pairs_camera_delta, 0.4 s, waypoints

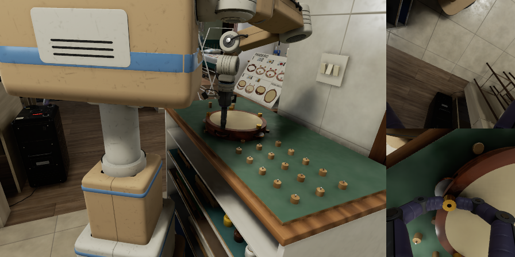R 114 -6 909, -3 91 40, 12 -40 91, 12, tips 0 -16 130, 0 12 131. L -477 -110 937, -3 92 40, -62 30 -73, 126, tips 0 101 126, 0 -101 129. Base. Camera 1290, 3 -92 -40

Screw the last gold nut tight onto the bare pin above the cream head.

R: position x=+1 y=+2 z=-1 rotation rx=+0.9 ry=-37.6 rz=-16.4 grip=+14 thumb thumb_x=+0 thumb_y=-6 thumb_z=+0 index index_x=+0 index_y=+9 index_z=+0 | L: position x=+0 y=+0 z=+0 rotation rx=-0.1 ry=+0.0 rz=+0.1 thumb thumb_x=+0 thumb_y=+0 thumb_z=+0 index index_x=+0 index_y=+0 index_z=-1
